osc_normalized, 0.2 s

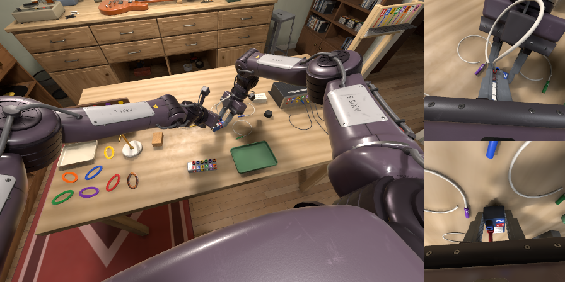R 589 -288 23, -9 52 -85, -98 -18 0, 34. L 588 -256 66, 37 -65 -67, -87 -50 0, 5. Camera 125 -61 581, 55 -20 -81, -37 -93 -2

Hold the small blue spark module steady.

[0.000, 0.000, 0.000, 0.000, 0.000, 0.000, 0.55, -0.001, -0.001, -0.022, 0.000, 0.000, 0.000, 1.00]
